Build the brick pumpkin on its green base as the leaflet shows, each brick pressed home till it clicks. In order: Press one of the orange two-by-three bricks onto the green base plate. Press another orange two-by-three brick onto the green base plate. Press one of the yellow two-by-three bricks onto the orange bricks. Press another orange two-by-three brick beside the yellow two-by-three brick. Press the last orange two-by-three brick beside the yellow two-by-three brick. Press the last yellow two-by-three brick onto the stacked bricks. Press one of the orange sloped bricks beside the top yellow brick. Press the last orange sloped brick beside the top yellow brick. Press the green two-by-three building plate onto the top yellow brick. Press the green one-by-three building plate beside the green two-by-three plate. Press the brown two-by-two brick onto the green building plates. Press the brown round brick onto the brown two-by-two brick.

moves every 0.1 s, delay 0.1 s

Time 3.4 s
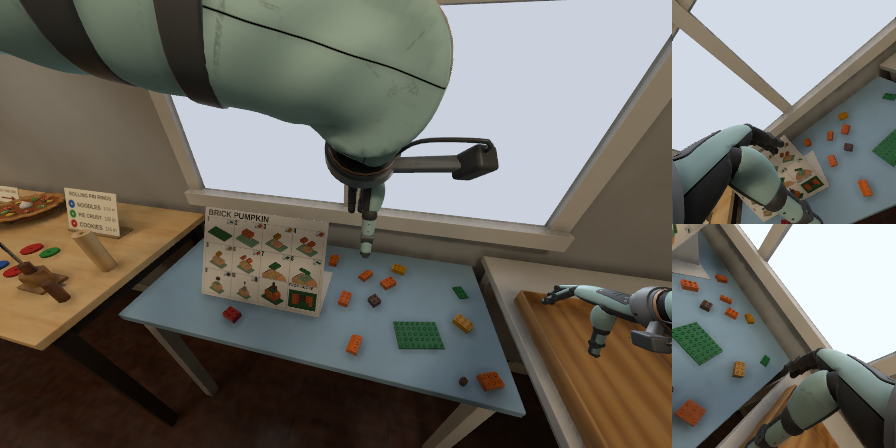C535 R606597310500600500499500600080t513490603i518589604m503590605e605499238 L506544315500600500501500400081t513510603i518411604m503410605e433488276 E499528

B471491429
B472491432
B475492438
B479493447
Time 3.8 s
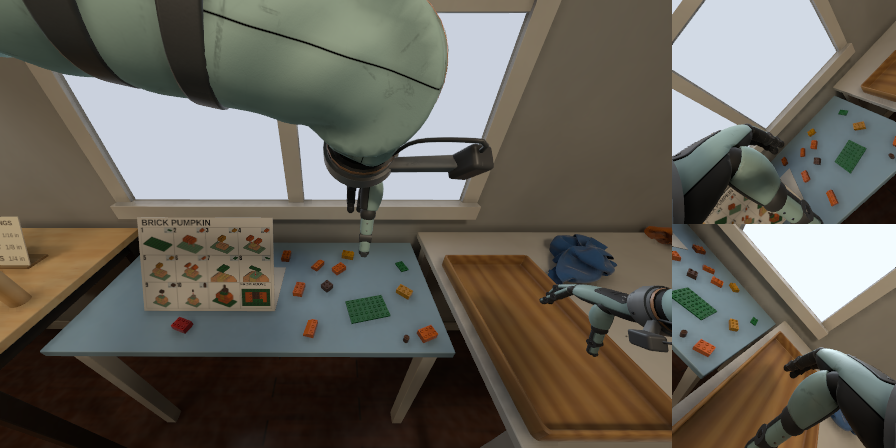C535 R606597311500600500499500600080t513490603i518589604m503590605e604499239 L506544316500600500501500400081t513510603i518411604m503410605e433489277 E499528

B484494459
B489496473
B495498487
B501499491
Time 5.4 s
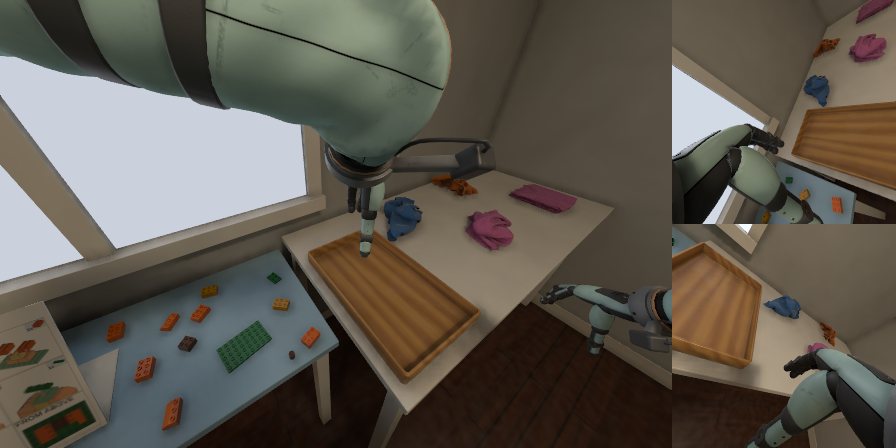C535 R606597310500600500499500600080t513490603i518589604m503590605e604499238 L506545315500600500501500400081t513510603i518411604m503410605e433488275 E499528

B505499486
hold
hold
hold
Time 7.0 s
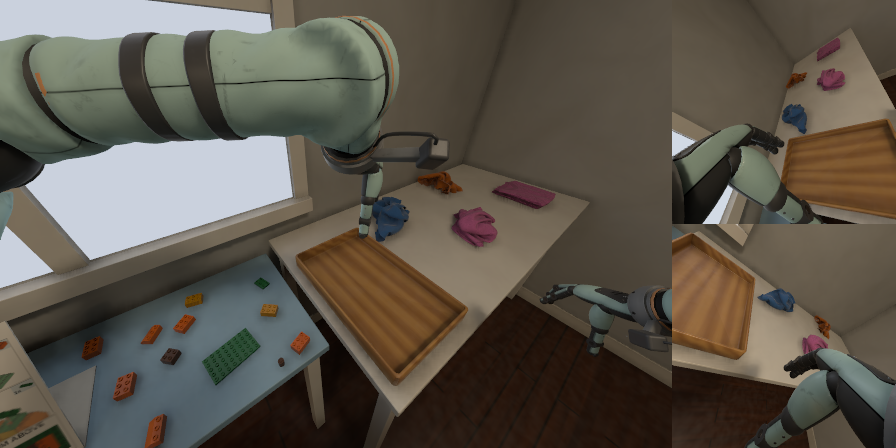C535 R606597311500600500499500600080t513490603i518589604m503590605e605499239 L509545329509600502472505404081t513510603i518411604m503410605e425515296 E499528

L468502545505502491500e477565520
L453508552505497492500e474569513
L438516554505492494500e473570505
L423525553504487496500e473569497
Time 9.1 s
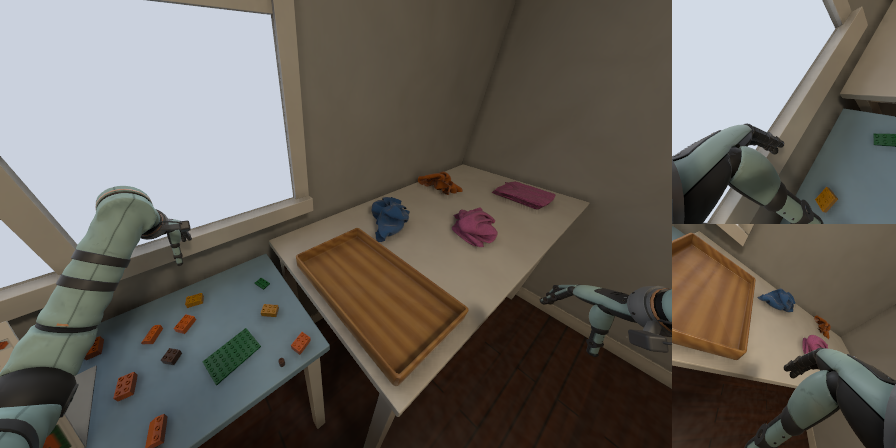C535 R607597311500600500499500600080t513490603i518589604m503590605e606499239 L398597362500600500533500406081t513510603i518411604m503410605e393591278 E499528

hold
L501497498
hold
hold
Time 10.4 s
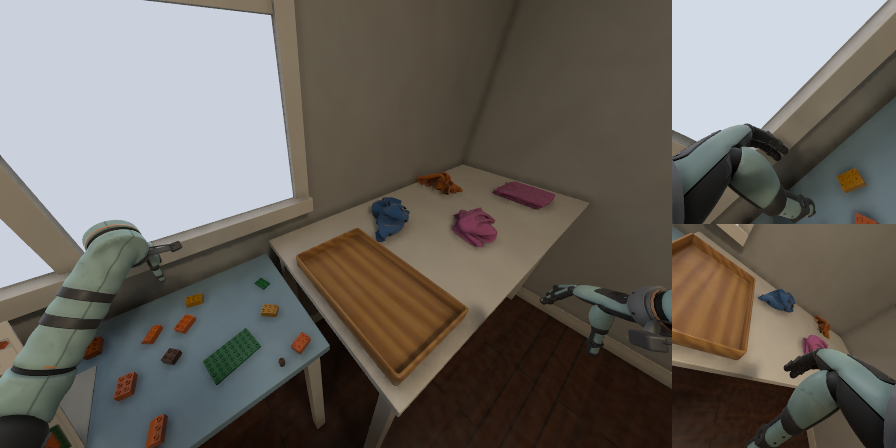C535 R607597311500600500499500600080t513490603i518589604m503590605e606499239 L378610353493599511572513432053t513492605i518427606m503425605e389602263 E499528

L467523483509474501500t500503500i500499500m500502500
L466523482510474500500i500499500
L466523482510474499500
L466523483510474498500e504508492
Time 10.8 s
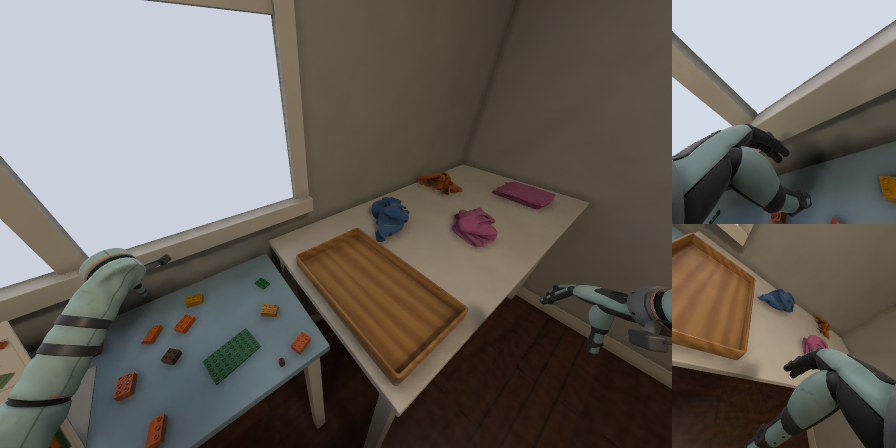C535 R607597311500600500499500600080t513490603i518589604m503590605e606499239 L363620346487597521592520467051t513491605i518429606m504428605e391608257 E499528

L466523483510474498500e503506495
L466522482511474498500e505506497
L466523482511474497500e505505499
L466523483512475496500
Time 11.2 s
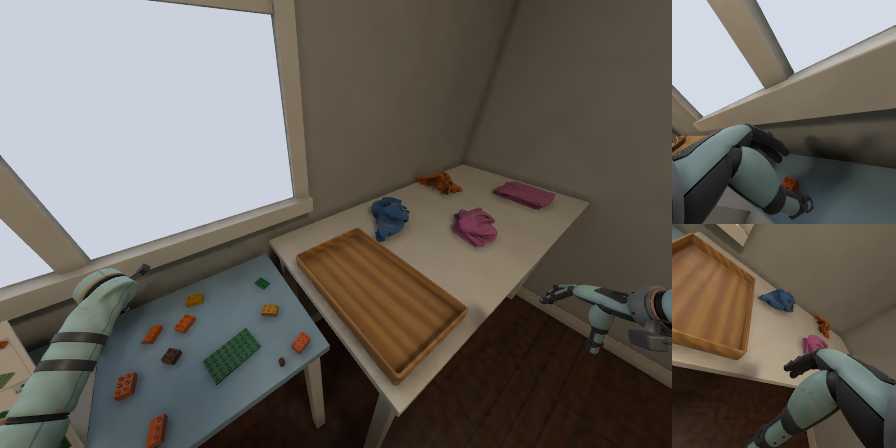C535 R607597311500600500499500600080t513490603i518589604m503590605e606499239 L347630339480593530598518508052t513493605i518428606m504428605e392610255 E499528

L467523483512476495500
L468523483512476495500
L475526481511479495500
L483527480509484496500
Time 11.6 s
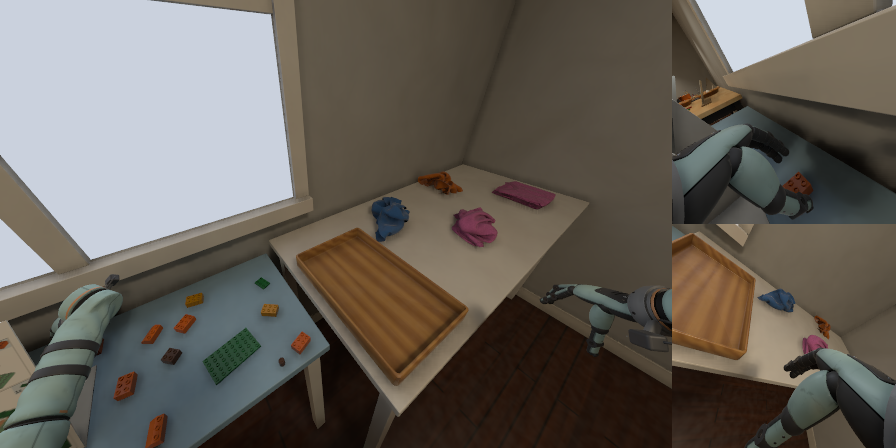C535 R607597311500600500499500600080t513490603i518589604m503590605e606499239 L333641331475589539589506545052t513493605i518428606m504428605e394611256 E499528

L491521481506490498500
L497514484
L500506490
hold
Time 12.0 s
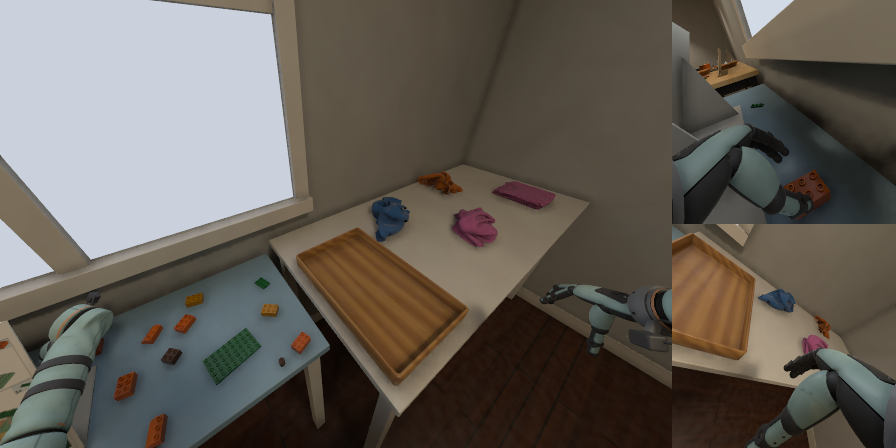C535 R607597311500600500499500600080t513490603i518589604m503590605e606499239 L329650324472586542583500556052t513493605i518428606m504428605e395613252 E499528

hold
hold
hold
L502503503t500499500i500502500m500503500
L504507507t500496500i500504500m500505500
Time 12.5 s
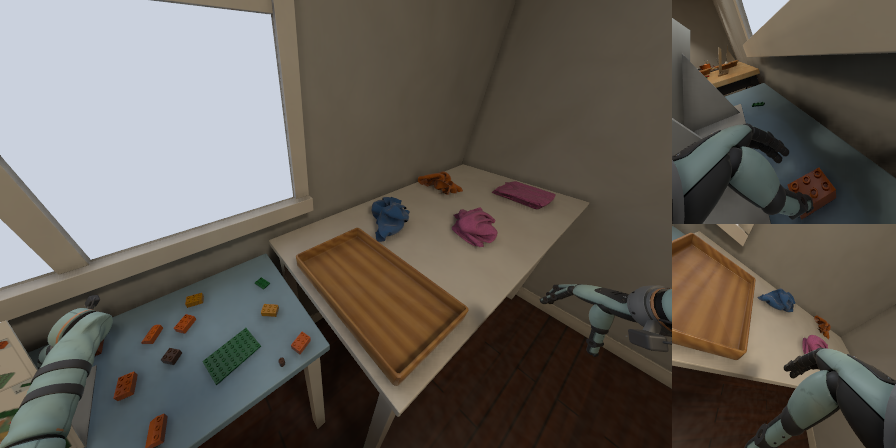C535 R607597311500600500499500600080t513490603i518589604m503590605e606499239 L329650324472586542583500555052t513493605i518428606m504428605e395613252 E499528

L503510509m500505500
L502511508i500503500
L501508506t500497500i500502500
L499505503t501487498i500508499m500505499
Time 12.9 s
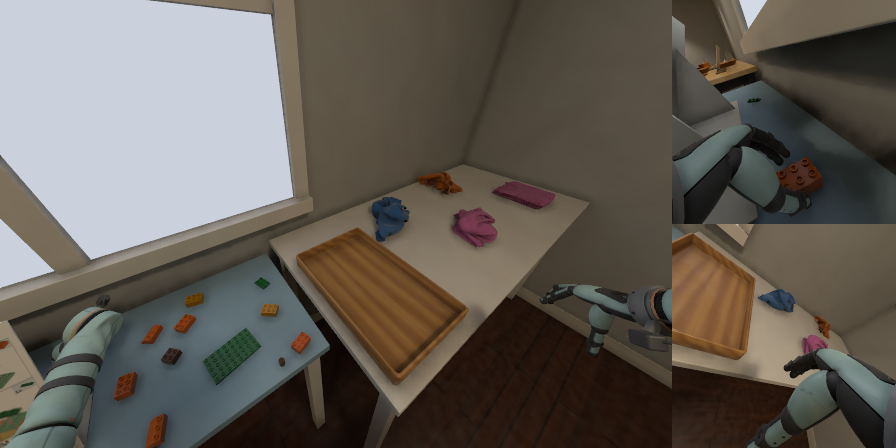C535 R607597311500600500499500600080t513490603i518589604m503590605e606499239 L331655328472587542583500555044t513489605i518432606m504433605e396612256 E499528

Lt500498500i500503500m500501500
Lt500502500i500499500m500499500
hold
hold
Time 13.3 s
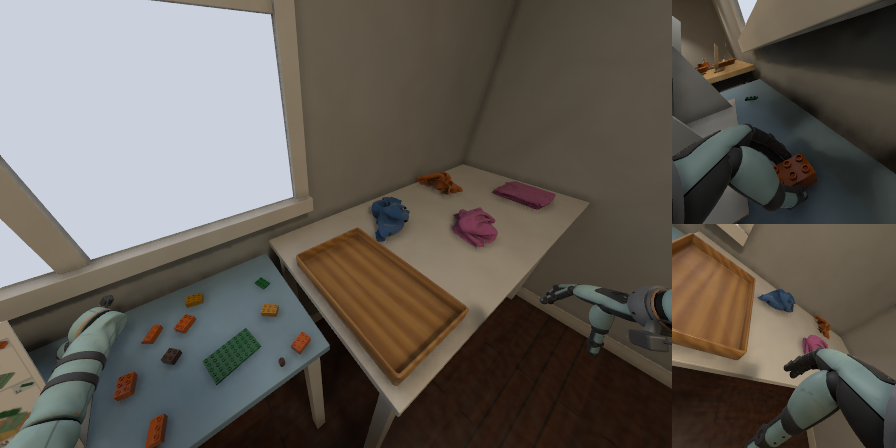C535 R607597311500600500499500600080t513490603i518589604m503590605e606499239 L330656329472586542583500555039t513486605i518435605m504434605e396611257 E499528

Lt500497500i500504500m500503500
Lt500495500i500505500m500505500
Li500505500
Lt500495500i500506500m500505500
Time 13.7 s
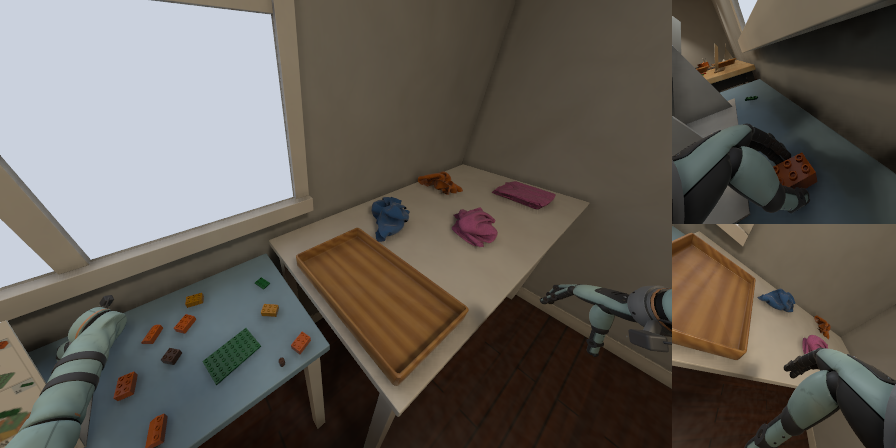C535 R607597311500600500499500600080t513490603i518589604m503590605e606499239 L330656329472587542583500555035t513484605i518438606m504437605e396611257 E499528

Lt500495500i500506500m500505500
Li500506500m500505500
Lt500500499i500500499m500502500
Lt500490498i500507498m500502499
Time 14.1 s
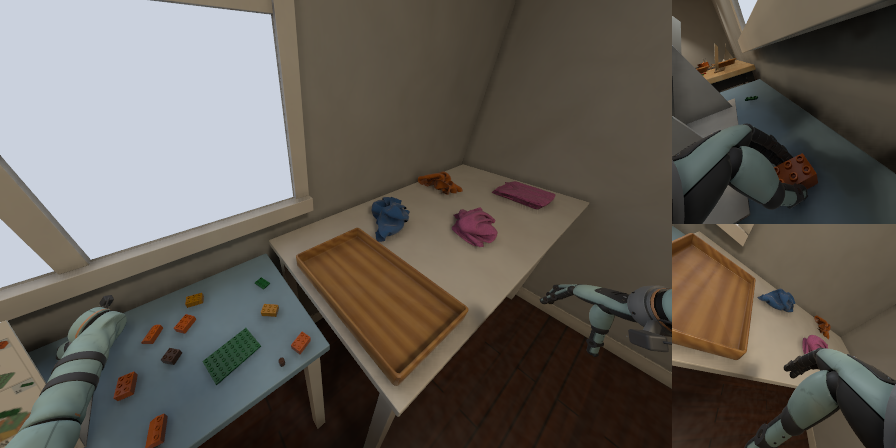C535 R607597311500600500499500600080t513490603i518589604m503590605e606499239 L330656329472587542583500555029t513483605i518442606m504441606e396611257 E499528

Lt501479494i499513496m500505498
Lt502472491i499518495m500507497
Lm500508497
hold
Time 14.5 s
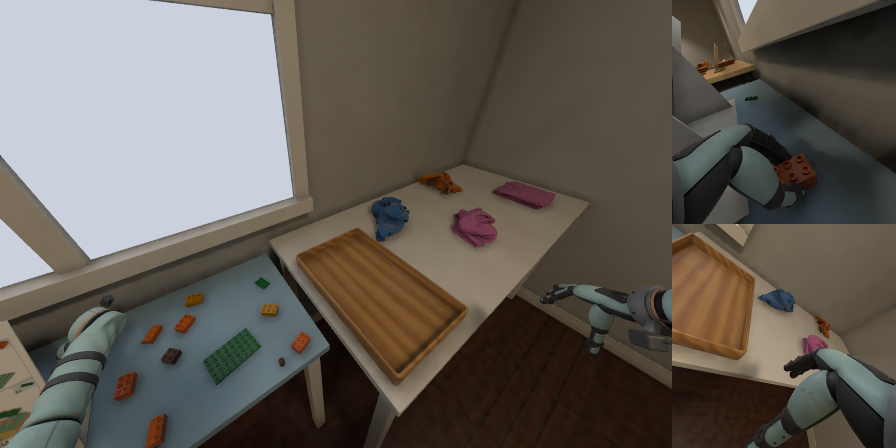C535 R607597311500600500499500600080t513490603i518589604m503590605e606499239 L330656329472587542583500555026t512481604i517442605m503441605e396611257 E499528

Li500518494
hold
L500498499
L500492499e496498499
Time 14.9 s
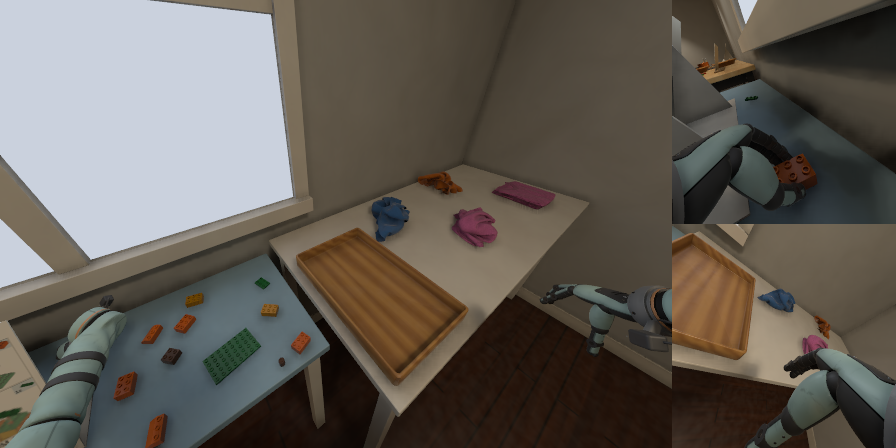C535 R607597311500600500499500600080t513490603i518589604m503590605e606499239 L330656329472587542583500555026t512481604i518443605m503441605e396611257 E499528

L502485500
L508479503
L514477506500502500500
L518478505500509500500
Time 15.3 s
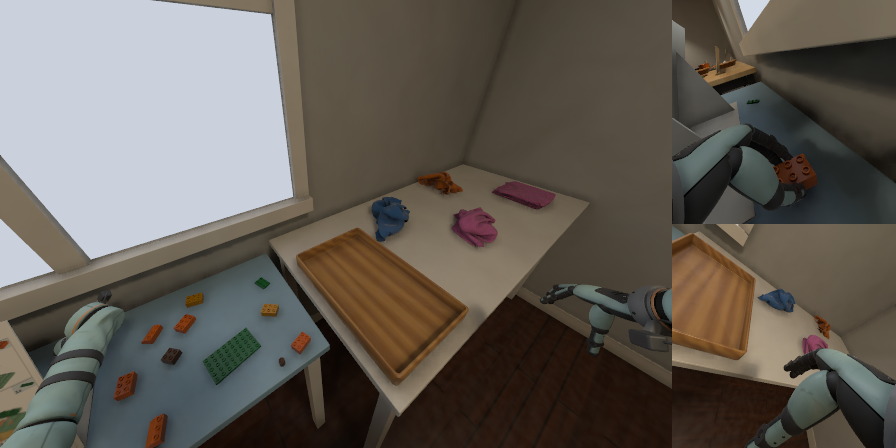C535 R607597311500600500499500600080t513490603i518589604m503590605e606499239 L333650330472587542583500555026t512481604i518443605m503441605e396612256 E499528

L521481502500516500500
L524487498500522500500
L527493497500525499500e491505466
L528497496500527499500t504474491e488501464
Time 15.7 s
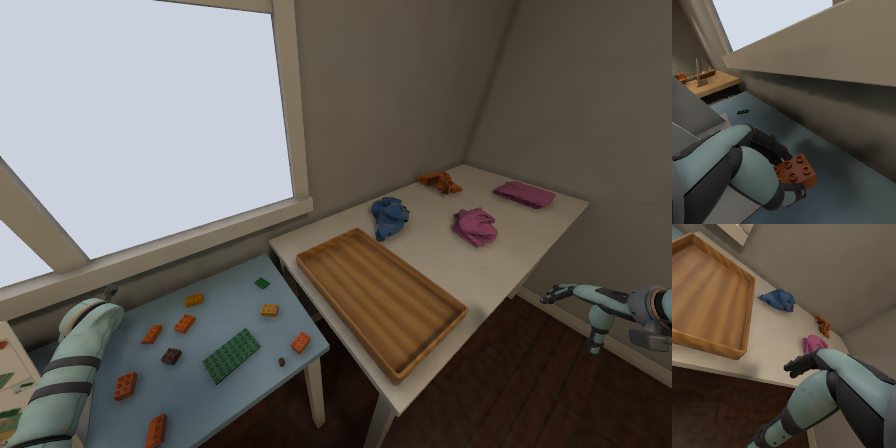C535 R607597311500600500499500600080t513490603i518589604m503590605e605499239 L343643331484587547595500531026t512481604i518443605m503441605e394615245 E499528

L529498495500528500500e487498465
L530499496501527500500e486495467
L530499496501527499500
L530499496500528499500
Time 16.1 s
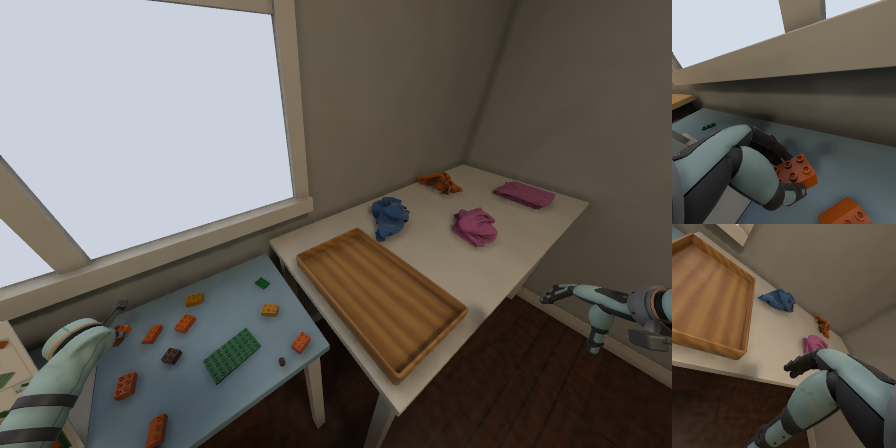C535 R607597311500600500499500600080t513490603i518589604m503590605e605499239 L356643330504587550600501491026t513480604i518442605m503441605e389614230 E499528

L530499496500528499500
L529499496500527499500
L529499496500527499500
L530498497501528499500
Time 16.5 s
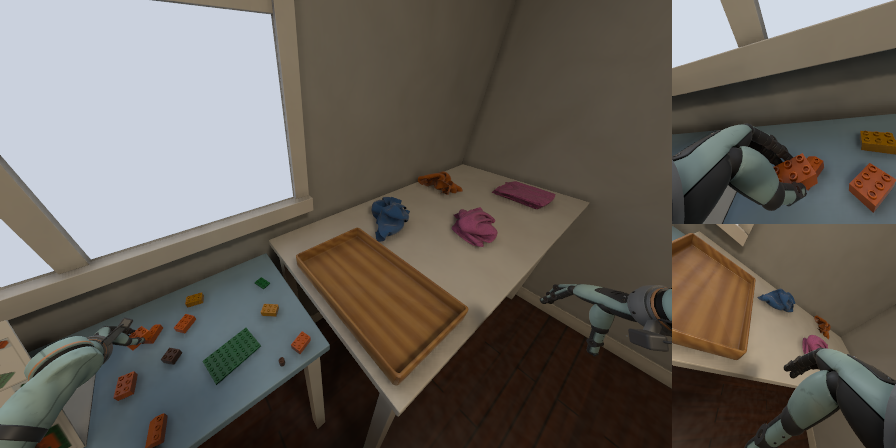C535 R607597311500600500499500600080t513490603i518589604m503590605e605499239 L371643328524587543588500452026t513480604i518442605m503441605e382607222 E499528

L530498497501528499500
L529499497500527499500
L529499497500527499500e480471505
L529498498500527499500
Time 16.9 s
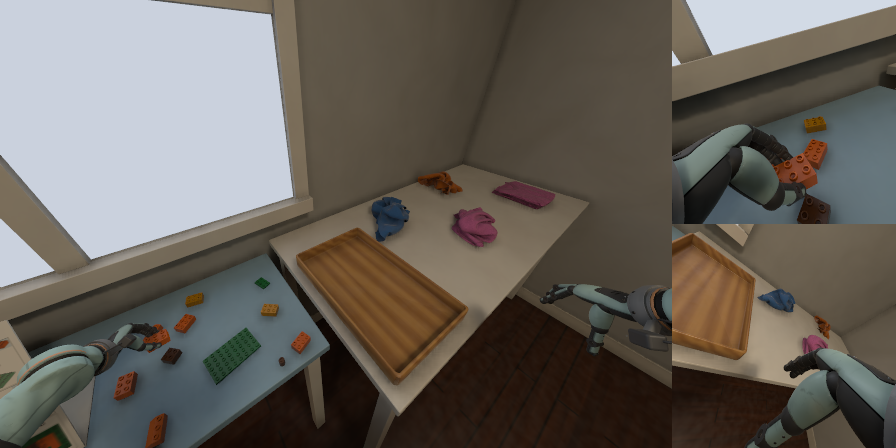C535 R607597311500600500499500600080t513490603i518589604m503590605e606499239 L385643327540587530560500420026t513480604i518442605m503441605e374597221 E499528

L528498498500526499500
L526498498501524499500
L525498498501523500500
L525498498500523500500
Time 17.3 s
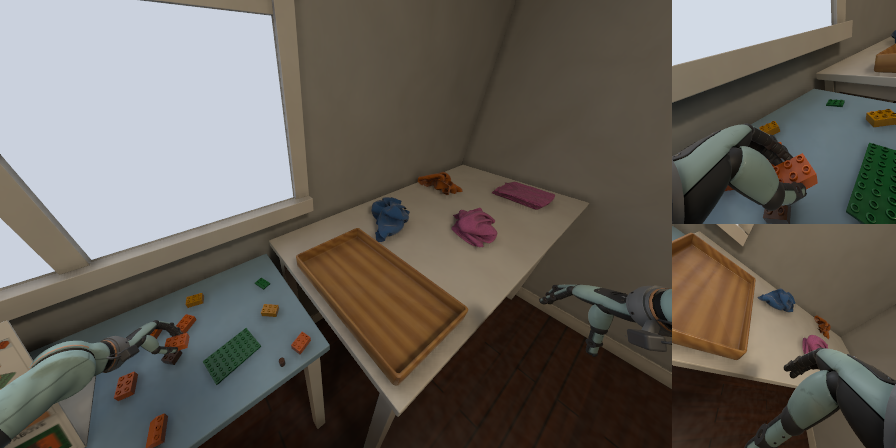C535 R607597311500600500499500600080t513490603i518589604m503590605e606499239 L398643326548587513526500404026t513480604i518442605m503441605e369589227 E499528

L526498498500524499500
L528498499500525499500
L530499499500526500500
L531500498500527500500
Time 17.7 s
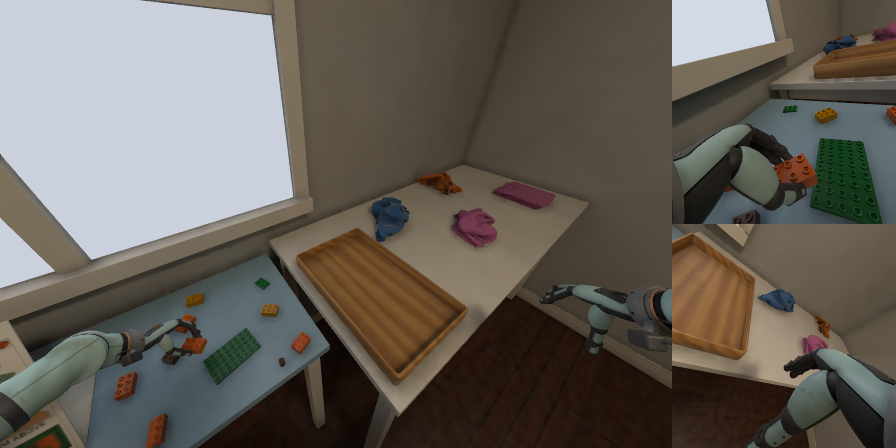C535 R607597311500600500499500600080t513490603i518589604m503590605e606499239 L410643324550586495489500401026t513480604i518442605m503441605e371590235 E499528

L531502498500527499500
L527507498500527499500
L522512499500526500500
L513514500500522500500
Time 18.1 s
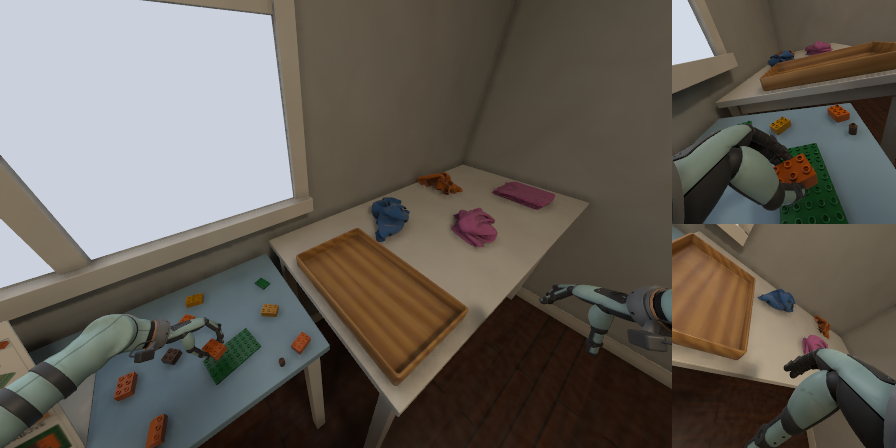C535 R607597311500600500499500600080t513490603i518589604m503590605e606499239 L422646323544586475450500413026t513480604i518442605m503441605e376596247 E499528

L505512500500517500500
L501506499500509500500
hold
L500498499501500501500
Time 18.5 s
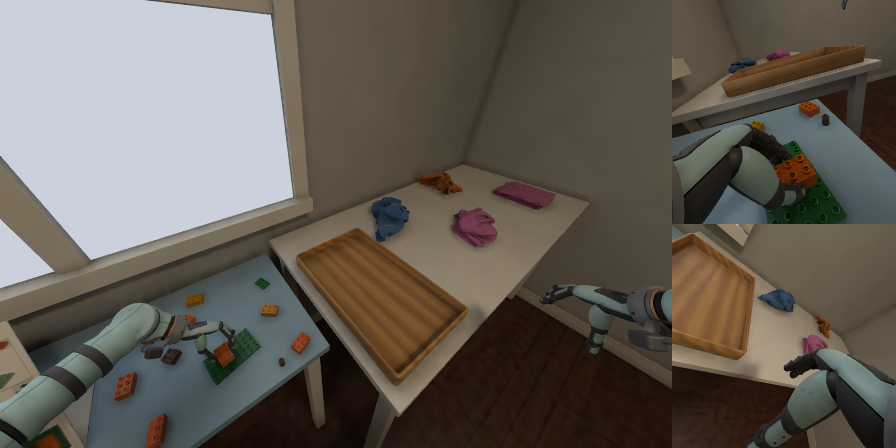C535 R607597311500600500499500600080t513490603i518589604m503590605e606499239 L425651323538586466433501426026t513480604i518442605m503441605e380598252 E499528

hold
L500499499500500500500
hold
L499499500
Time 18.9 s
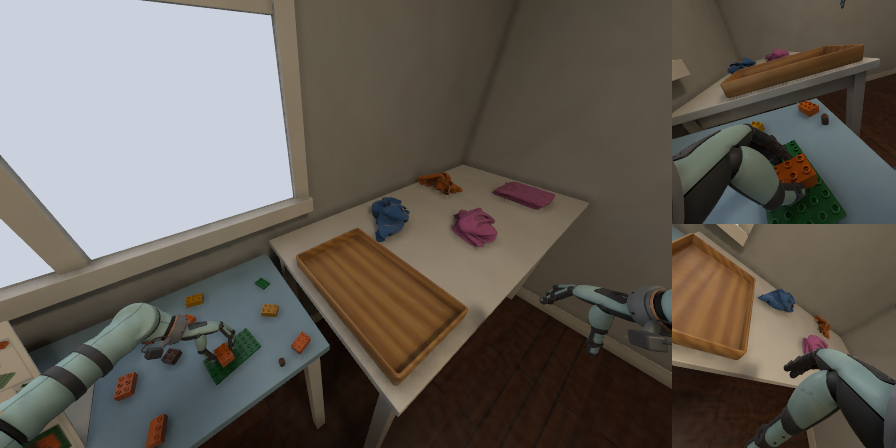C535 R607597311500600500499500600080t513490603i518589604m503590605e606499239 L425651323538586467433501426026t513480604i518442605m503441605e380598252 E499528

L498503502499499500500
L498507503499498500500
L499506501
L499504500500499501500
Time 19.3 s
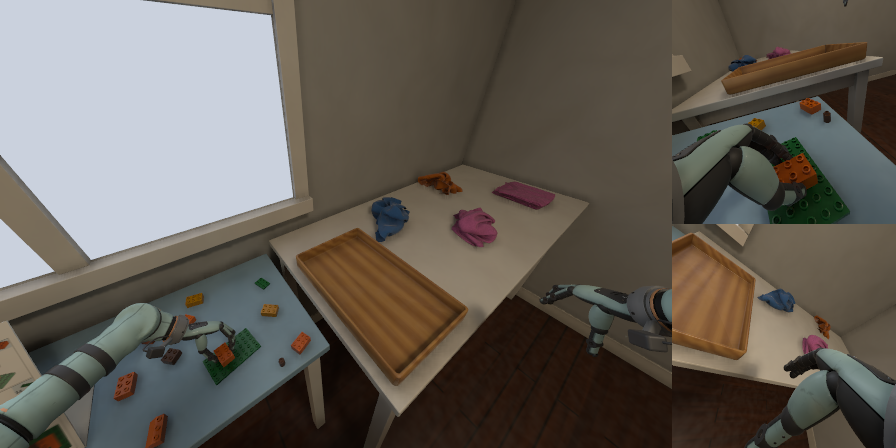C535 R607597311500600500499500600080t513490603i518589604m503590605e606499239 L424653324538586466434500425026t513480604i518442605m503441605e381599253 E499528

L499503499
L500502499
L500503499
L500505499
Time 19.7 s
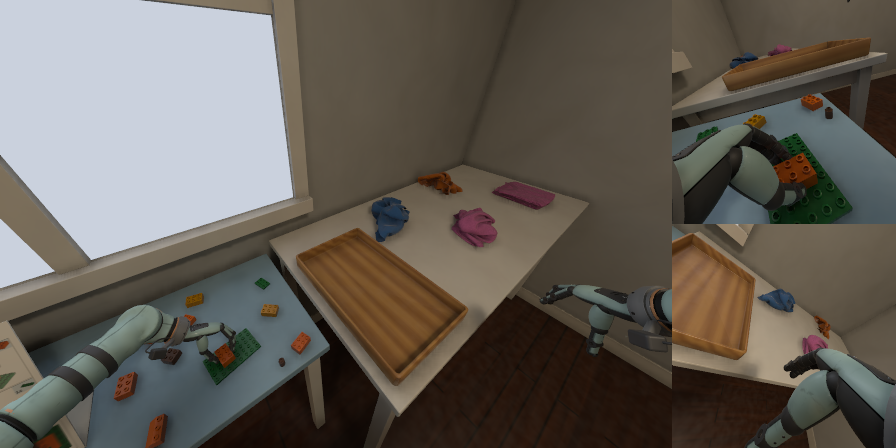C535 R606597311500600500499500600080t513490603i518589604m503590605e606499239 L424655324538586467435499424026t513481604i518443605m504442605e381600253 E499528

L500505498500500500500
L500506498
hold
hold
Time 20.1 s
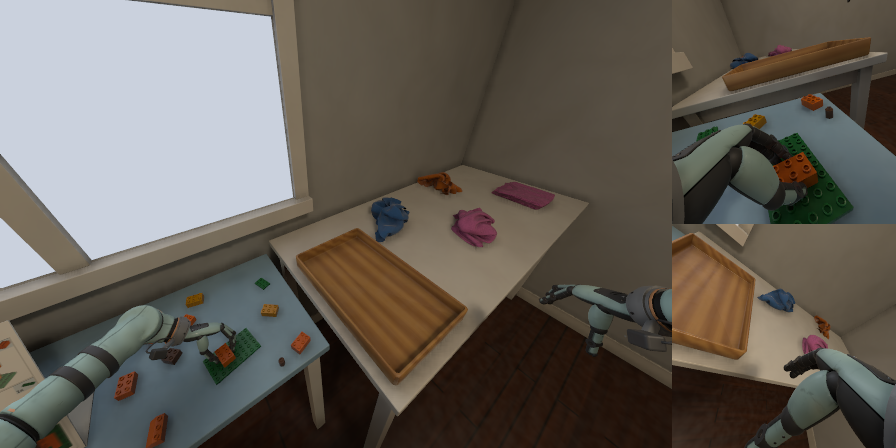C535 R606597311500600500499500600080t513490603i518589604m503590605e605499240 L423655325538586467435500424026t515481604i519443605m504442604e382600254 E499528

L501504498
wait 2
L500501499
L500498499
hold
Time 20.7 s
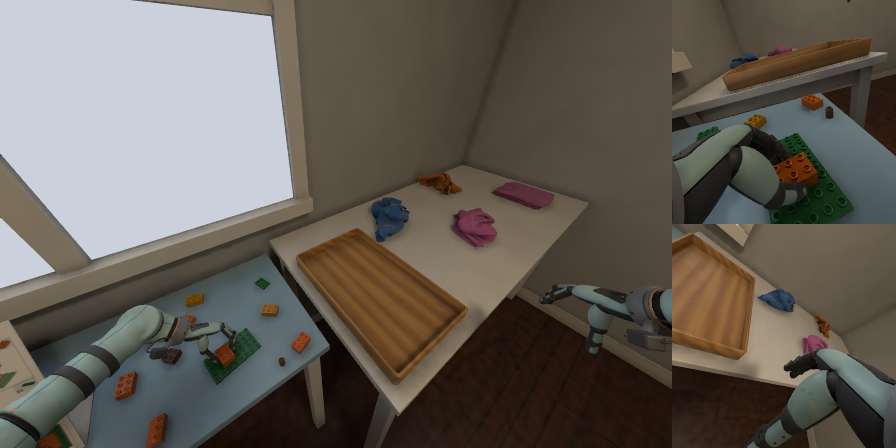C535 R606597311500600500499500600080t513490603i518589604m503590605e606499240 L423655325538586467435500424026t515481604i519443605m504442604e381600254 E499528

L500499498500501500500
hold
hold
L501501499
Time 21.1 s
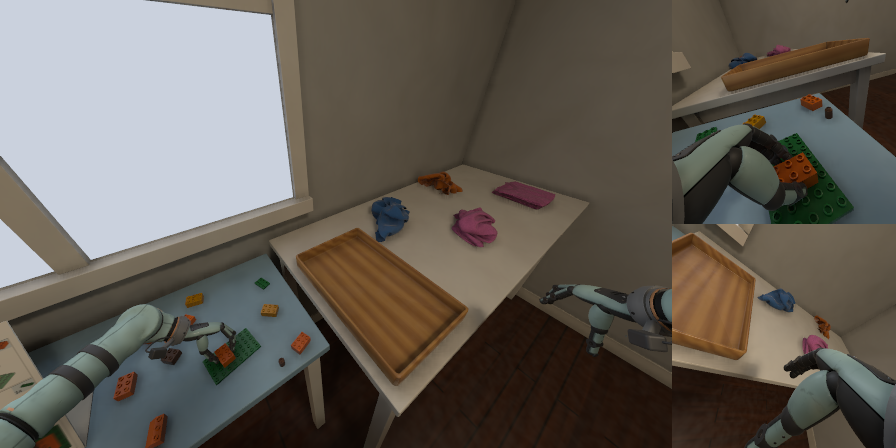C535 R607597311500600500499500600080t513490603i518589604m503590605e606499239 L424654324538586466434500425026t514481604i518443605m503442605e382600253 E499528

L501503499
L500504499
L500506499
Lt500474491m501507498
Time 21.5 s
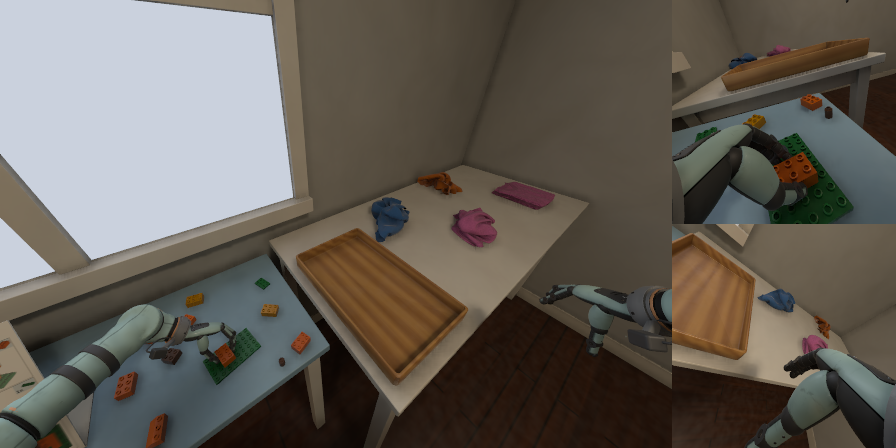C535 R606597311500600500499500600080t513490603i518589604m503590605e606499240 L424655325538586466434500425026t515481604i519443605m503442604e382600254 E499528

L500507498
hold
hold
L501505498
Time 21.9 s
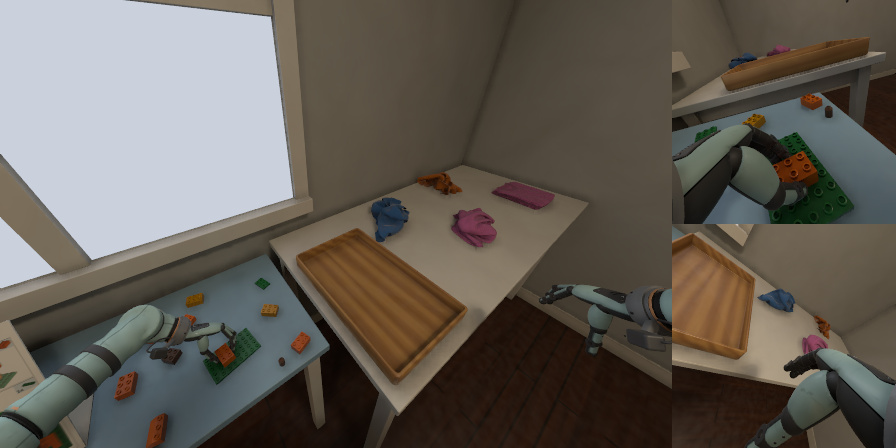C535 R606597311500600500499500600080t513490603i518589604m503590605e606499240 L423655325538586466434500425026t515481604i519443605m505442604e382600254 E499528

L501504498
hold
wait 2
L500501499
L500499499
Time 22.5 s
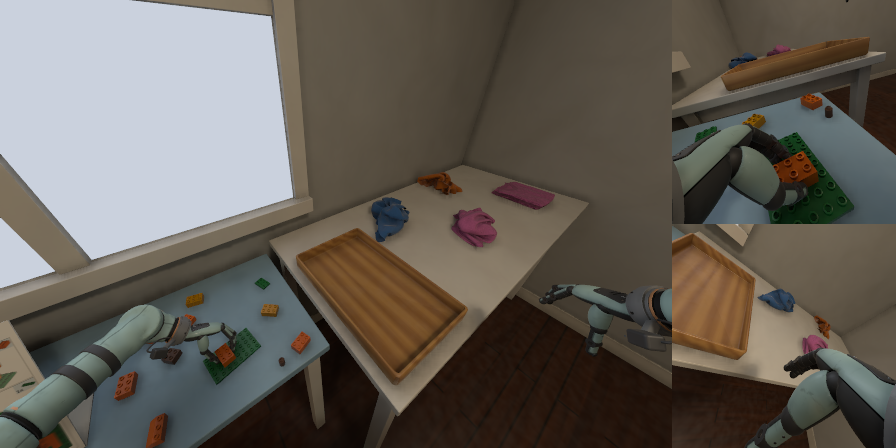C535 R606597311500600500499500600080t513490603i518589604m503590605e606499240 L423655325538586466434500425026t515481604i519443605m505442604e382600254 E499528

L500499499
L500499499500501500500
hold
hold
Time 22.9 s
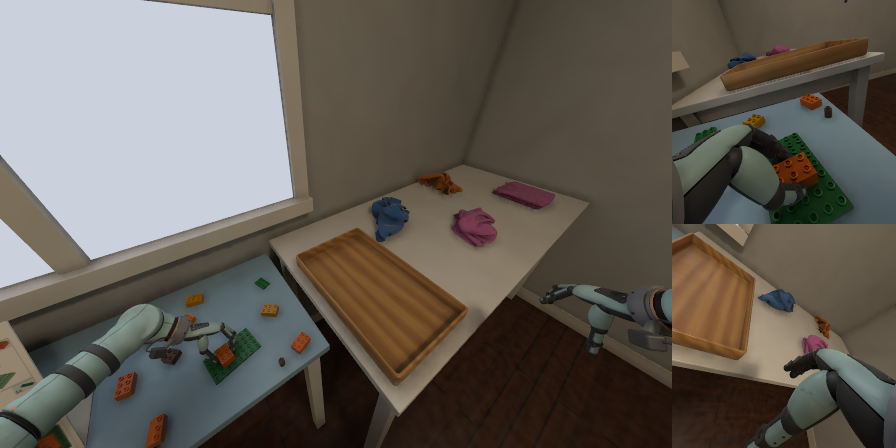C535 R607597311500600500499500600080t513490603i518589604m503590605e606499239 L424655324537586466433499426026t514481604i519443605m504442605e382600254 E499528

L501501499t502474491m499508497
L501503499
L500505499
L500506499
L500507499
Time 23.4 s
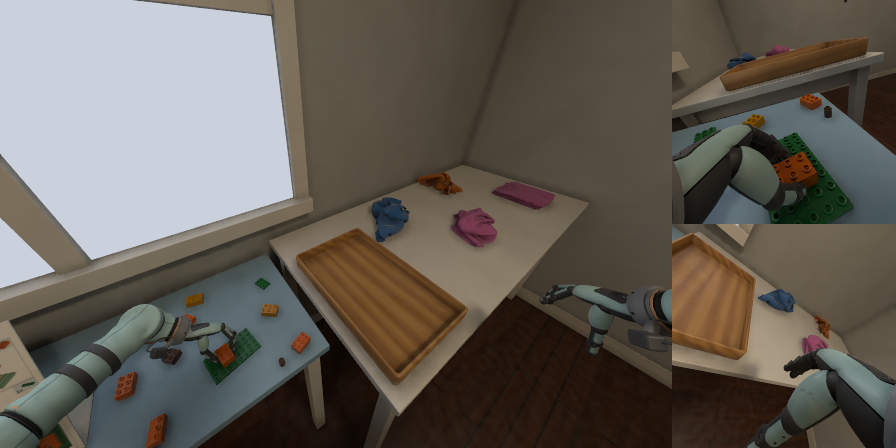C535 R606597311500600500499500600080t513490603i518589604m503590605e606499240 L423655325538586466433500425026t514481604i519443605m503442604e382600255 E499528

hold
L500507498
hold
L500506498
L500505498
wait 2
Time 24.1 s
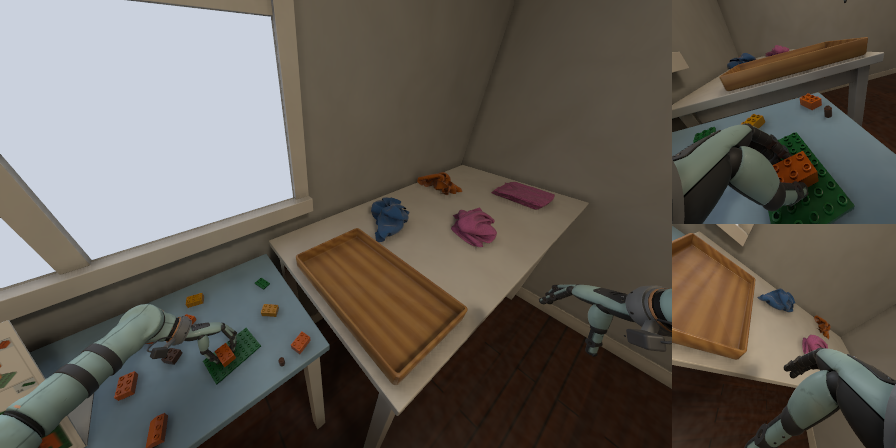C535 R606597311500600500499500600080t513490603i518589604m503590605e605499240 L423655325538586466433500426026t515481604i519443605m504443604e382600255 E499528

L500502499
L500499499
L500499499
L500499499
hold
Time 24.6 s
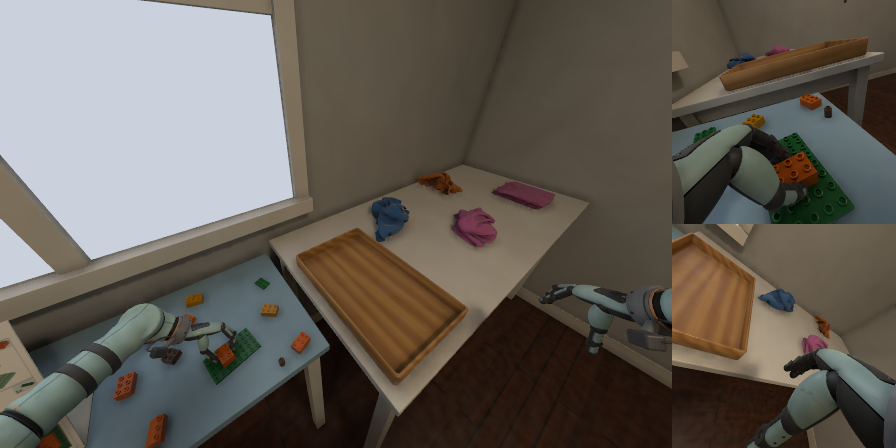C535 R606597311500600500499500600080t513490603i518589604m503590605e606499239 L424655325537586465433499426026t515481604i518443605m503442604e382600254 E499528

hold
L500501499
L500503499
L500505499
L500506499
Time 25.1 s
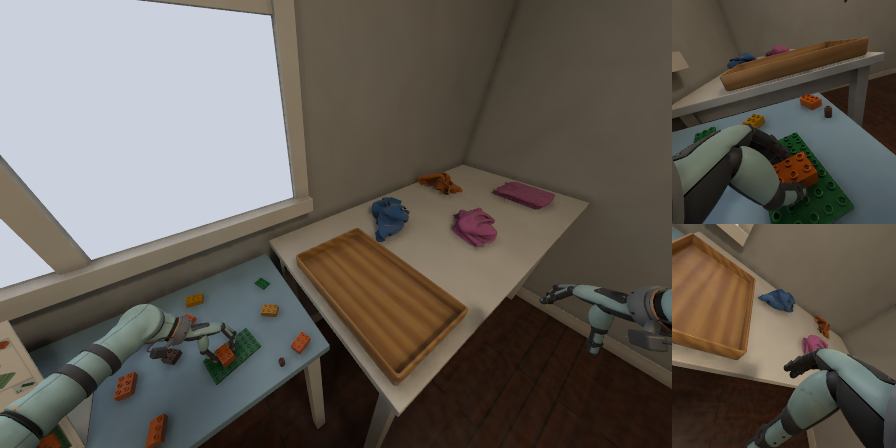C535 R606597311500600500499500600080t513490603i518589604m503590605e606499240 L424655325538586466433500425026t515481604i518443605m503442604e382600254 E499528

L500507498
L500508498
hold
L500507498
L500506498
